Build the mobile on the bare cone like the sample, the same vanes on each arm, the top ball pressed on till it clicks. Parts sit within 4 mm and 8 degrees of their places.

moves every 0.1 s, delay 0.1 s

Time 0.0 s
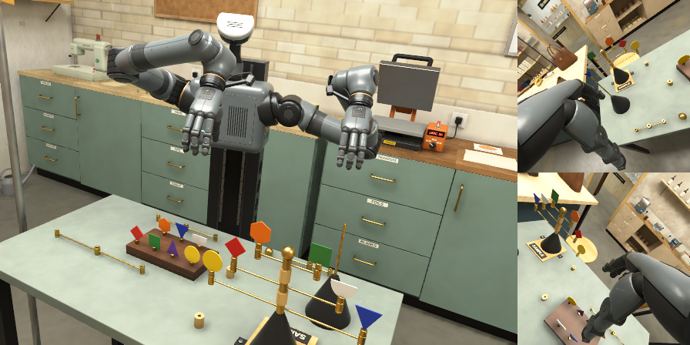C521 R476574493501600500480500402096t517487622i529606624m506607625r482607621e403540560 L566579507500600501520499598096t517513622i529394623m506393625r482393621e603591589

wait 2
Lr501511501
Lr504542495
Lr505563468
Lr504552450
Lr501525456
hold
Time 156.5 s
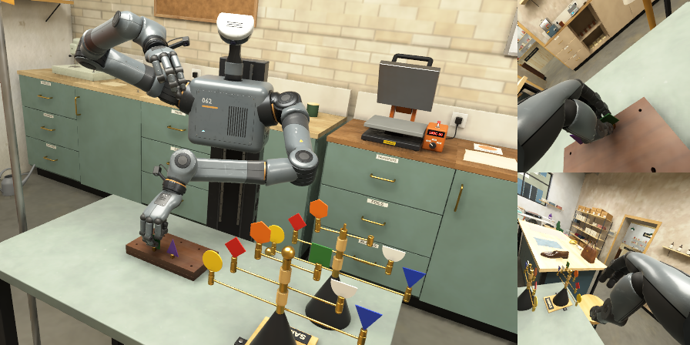C521 R455543500539585465516456412046t517516623i526578624m506578624r487540567e366538594 L442645492500600500541500591003t517464624i524442625m506446625r487460566e542599536

Lt500496500i500505500m500503500
Li500505500
Lt500498499i500501499m500502499
Lt500494498i500501499m500504498r500500499
Lt501490496i500502498m500506497r500500497
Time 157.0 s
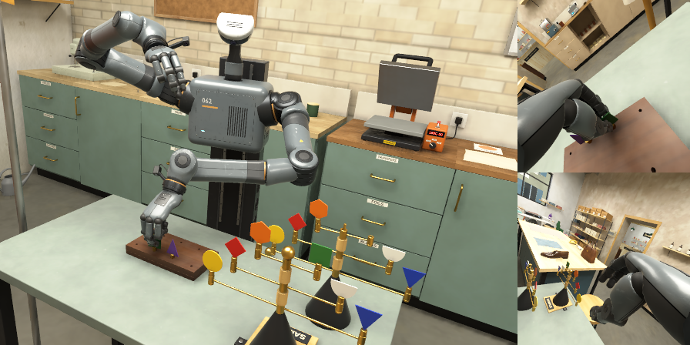C521 R455543500539585465516456412046t517516623i526578624m506578624r487540567e366538594 L442645492500600500541500591000t517462624i524445625m506448625r487460566e542599536

Lt501489496i500504498
L500496500i500505498r500500497
L500490500r500500497
L500483500r500500497
L500478500r500500497
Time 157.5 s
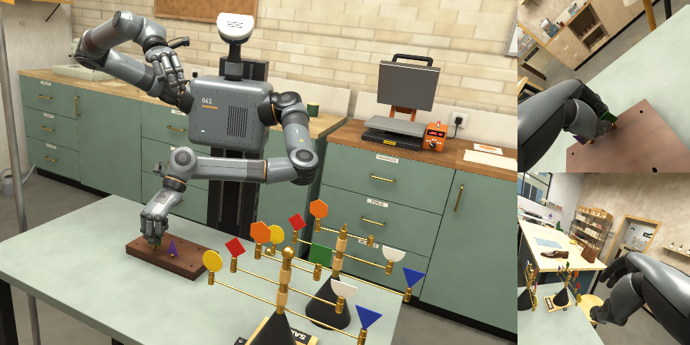C521 R455543500539585465516456412046t517516623i526578624m506578624r487540567e366538594 L443642491500600500541500591000t517461623i524445624m506449625r487460561e542598536

L506471498e506485495
L517463492t501491497r500499497
L527461486
L533464482
L536466480r500499499
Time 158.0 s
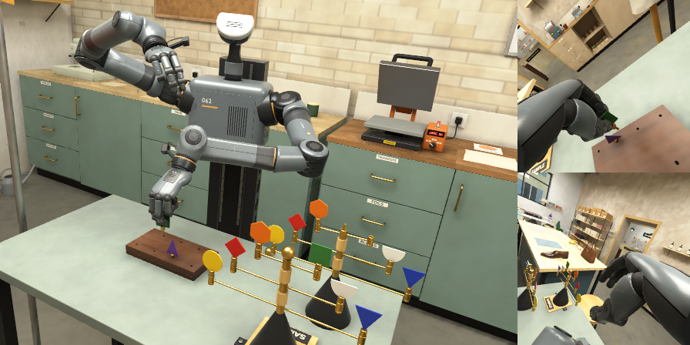C521 R455543500539585465516456412046t517516623i526578624m506578624r487540567e366537594 L451625487500600500541500591000t517461623i524445624m506449625r487459558e547591534

L537468479
L539470478
L540472479e524481505
L541472478
L541473478
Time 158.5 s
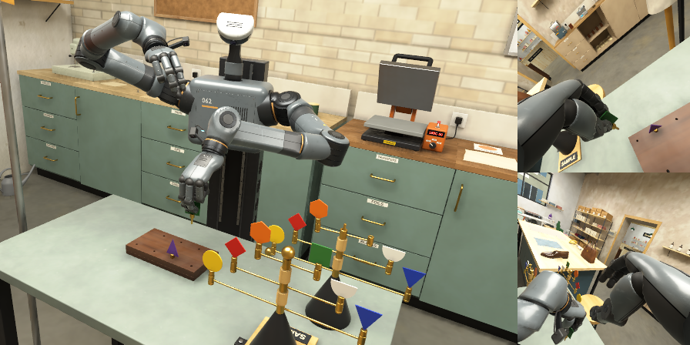C521 R455544500539585465516456412046t517516623i526578624m506578624r487540567e366538594 L474607474500600500542500591000t517461623i524445624m506449625r487458557e563581537

L542475479
L543476479
L543477479
L544477478
L545478479500499500500
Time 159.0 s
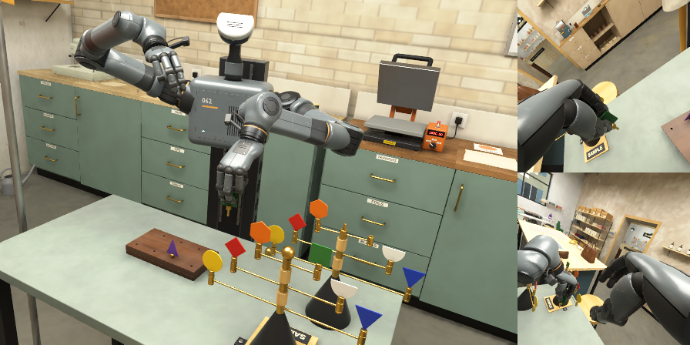C521 R455543500539585465516456412046t517516623i526578624m506578624r487540567e366538594 L495596463500600501542499591000t517461623i524445624m506449625r487458557e571575540

L545480480
L546481481e510487506
L547482481e509487506
L549484481499500499500
L549486483
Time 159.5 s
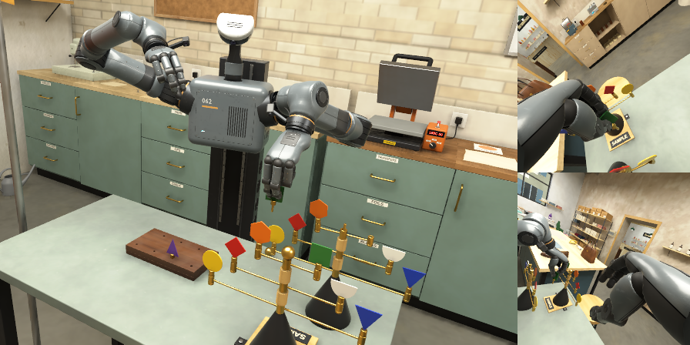C521 R455543500539585465516456412046t517516623i526578624m506578624r487540567e366538594 L522585451500600500541500591000t517461623i524445624m506449625r487458557e578568544

L549489484
L550491485
L552495487500499500500
L552498489
L552503492
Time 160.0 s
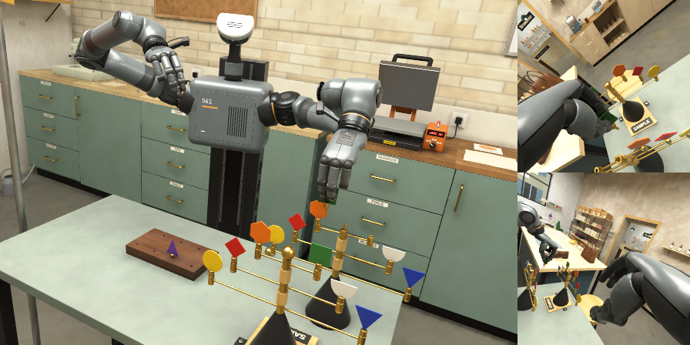C521 R455543500539585465516456412046t517516623i526578624m506578624r487540567e366538594 L550581443499600500541500591000t517461623i524445624m506449625r487458557e579566546

L552508495
L546511499e507498507
L536512501
L523509502
L509504501
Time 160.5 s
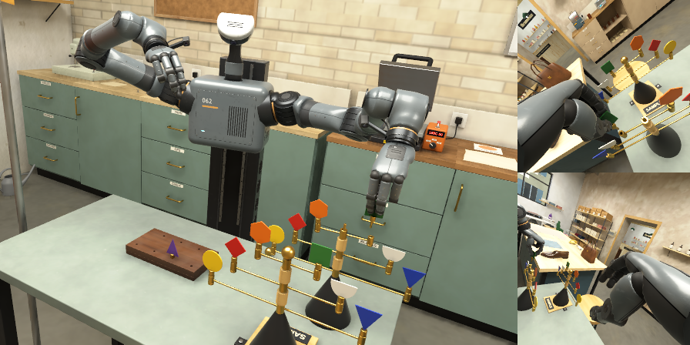C521 R455543500539585465517456412046t517516623i526578624m506578624r487540567e366537594 L571586442499600500541500591000t517461623i524445624m506449625r487458557e582565548

hold
hold
hold
L498501501498507498500
L497503502497515497500m500506497r500499499
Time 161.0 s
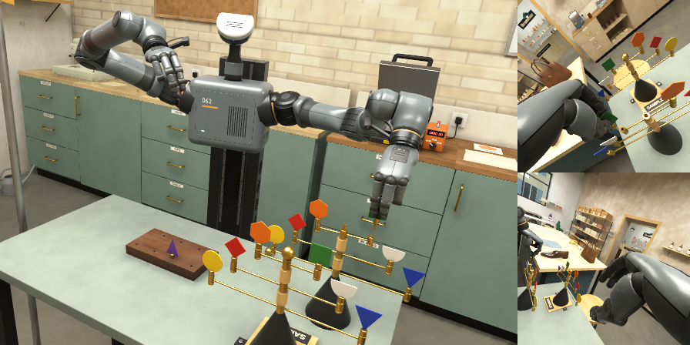C521 R455543500539585465516456412046t517516623i526578624m506578624r487540567e366538594 L571586442501600499544500590000t517461623i524445624m506449625r487458557e582566548

L496504502497517496500
L496504501496517496500
L496506501497513498500
L497509501499508499500
L499509501499504499500
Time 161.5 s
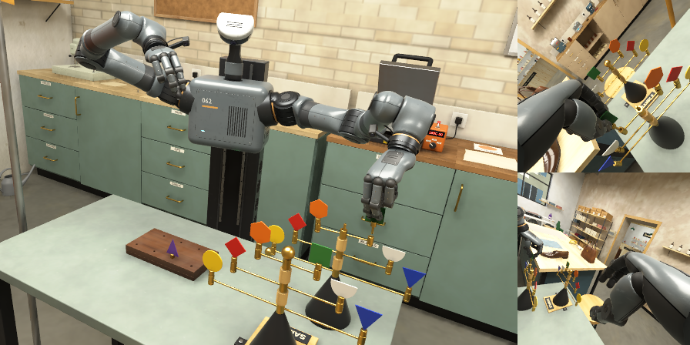C521 R455543500539585465516456412046t517516623i526578624m506578624r487540567e366538594 L569590443505600493566502575000t517461623i524445624m506449625r486457556e581567547

L500509500
L500509500
L499510500
L500506500
hold
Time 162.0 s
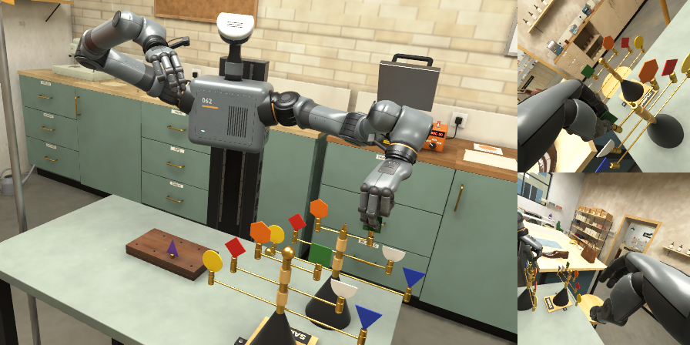C521 R455543500539585465517456412046t517516623i526578624m506578624r487540567e366538594 L569595443505600492567502574000t517461623i524445624m506449625r486457556e582569548

hold
L500500501
hold
hold
Li500504499
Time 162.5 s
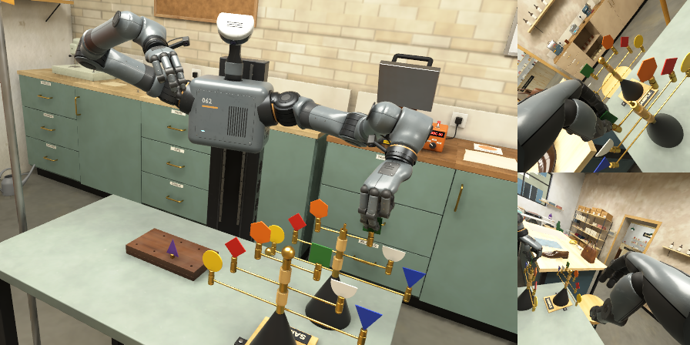C521 R455543500539585465517456412046t517516623i526578624m506578624r487540567e366537594 L570595443505600492567502574000t517461623i524445624m506449625r486457556e582569549

Lt500496499i500502500m500503499
Lt500501500i500500499m500499500
Li500499500
Lt500501500i500498500m500498500
Lt500502500i500497500m500498500
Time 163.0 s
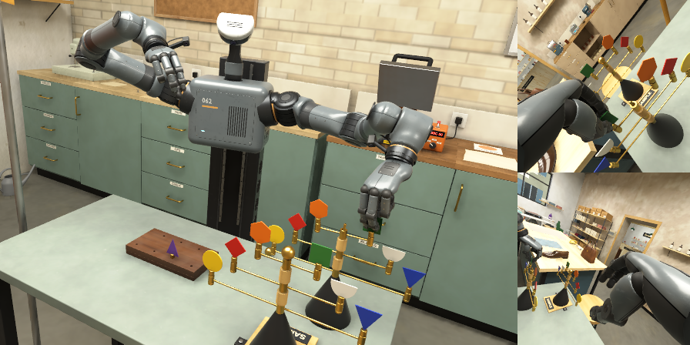C521 R455543500539585465517456412046t517516623i526578624m506578624r487540567e366537594 L570595443505600492567502574001t517463623i524443624m506448625r486457556e582569549

Lt500503500i500496500m500497500
Lt500509500i501491500m500488500r500502504
Lt500514500i501486501m500483500r500501505
Lt500518500i502483500m500480499r500501505
Lt500514500i501487500m500485500r500501506
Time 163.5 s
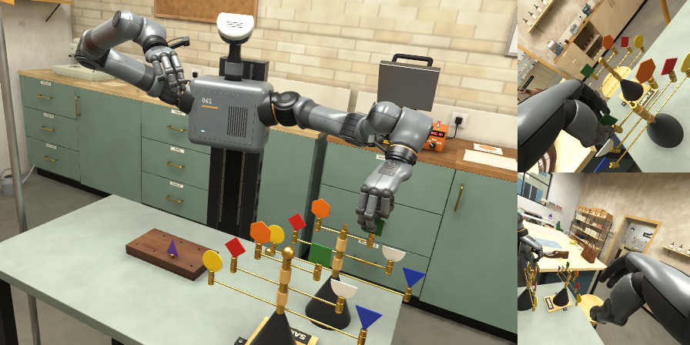C521 R455543500539585465516456412046t517516623i526578624m506578624r487540567e366537594 L570595443505600492567502574025t517473624i526431625m506433625r487458560e582569549

Li501494500
Lm500497500r500501504
hold
hold
L501492500
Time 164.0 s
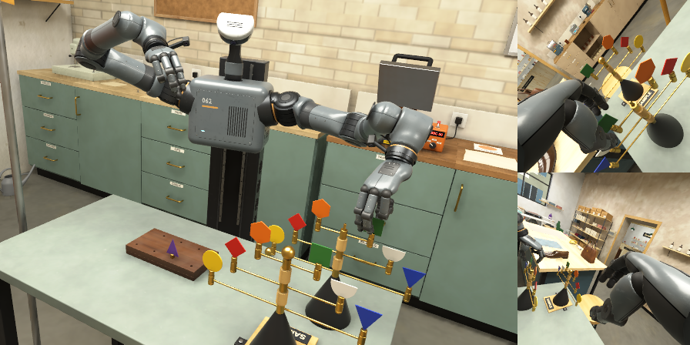C521 R455543500539585465516456412046t517516623i526578624m506578624r487540567e366537594 L570595443505600492567502574046t517484623i526422625m506422624r487460566e582569549

L502480499
L499471506500501500500
L493468518501503500500
L487477532501507500500e520492521
L482493543501510500500e529495533
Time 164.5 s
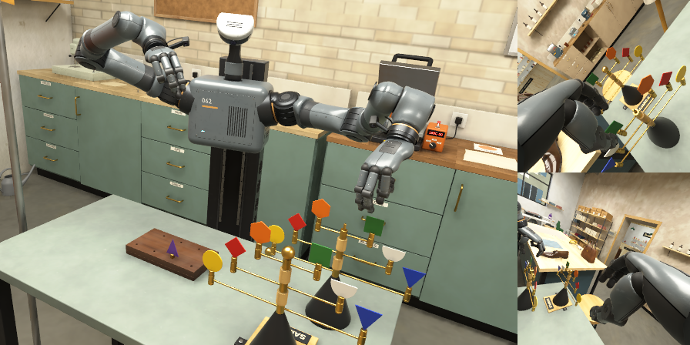C521 R455544500539585465516456412046t517516623i526578624m506578624r487540567e366537594 L567582450505600493571502571046t517485623i526422625m506422624r487460566e585565552

L479508549502512501500
L477517548503513501500
L475523545503514501500
L474528542503513501500
L475532539502513501500
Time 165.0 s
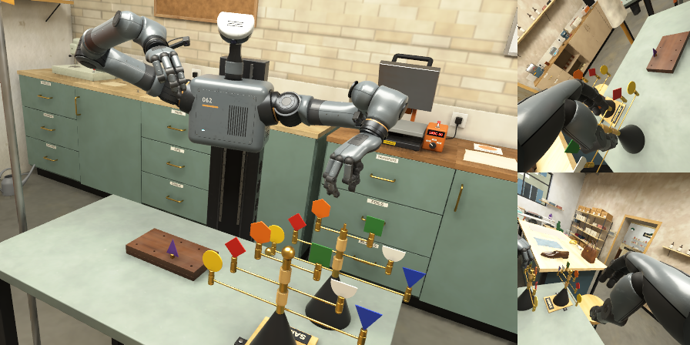C521 R455543500539585465517456412046t517516623i526578624m506578624r487540567e366537594 L556589472503600494584500555046t517485623i526422625m506422624r487460566e597563568

L475535537502513501500e507485523
L475537534502512501500
L475540531503511501500
L475542527502511501500
L475544524502511501500
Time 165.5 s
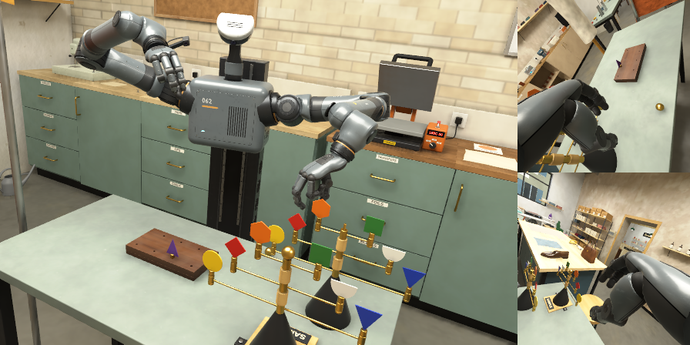C521 R455543500539585465516456412046t517516623i526578624m506578624r487540567e366538594 L543609491502600497594499535046t517485623i526422625m506422624r487460566e601556579

L475545521502510501500
L475546519501510501500
L476547516501510500500
L476548514501509500500
L478542510501507500500
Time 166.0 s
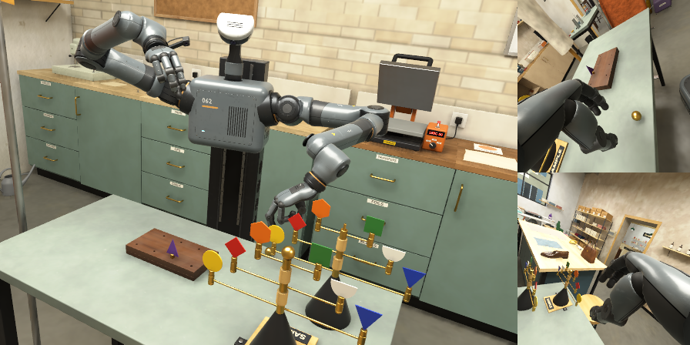C521 R455543500539585465517456412046t517516623i526578624m506578624r487540567e366538594 L528636502501600500599499515046t517485623i526422625m506422624r487460566e601571575

L482535508501506500500e496523492
L488522505500504500500
L496509502
hold
hold
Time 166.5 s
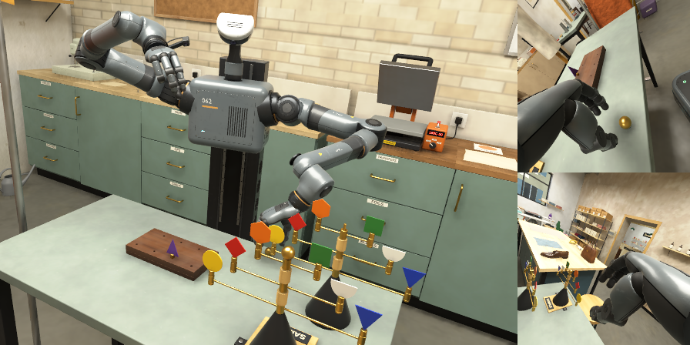C521 R455543500539585465516456412046t517516623i526578624m506578624r487540567e366538594 L523647505501600500600499509046t517485623i526422625m506422624r487460566e599579573

L500499500
hold
L500502501
L499511508
L498520515
L499523514
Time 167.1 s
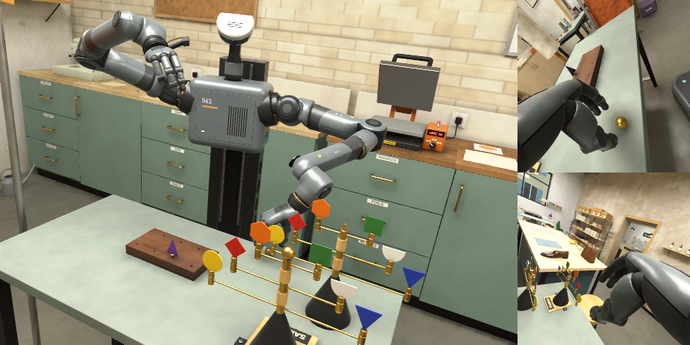C521 R455544500539585465516456412046t517516623i526578624m506578624r487540567e366538594 L523650507501600500600499509046t517485623i526422625m506422624r487460566e600579573

L500521508
L499513504
hold
hold
hold
Lt500496500i500504500m500503500
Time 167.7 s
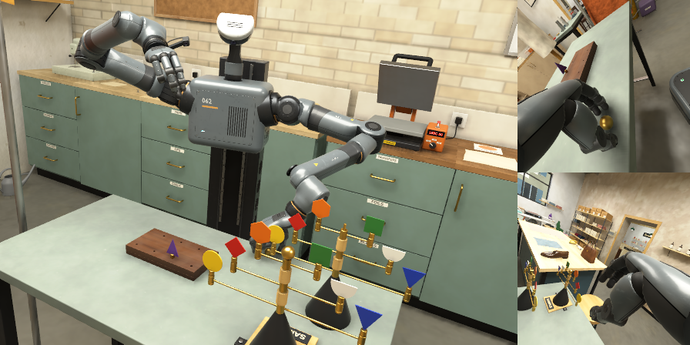C521 R455543500539585465516456412046t517516623i526578624m506578624r487540567e366538594 L522657510501600500600499509046t517485623i526422625m506422624r487460566e600581575

Lt500494500i500505500m500505500
Li500505500
Lt500496500i499505500m500505500
Lt500496500i499505500m500505500
Li499505500m500505500
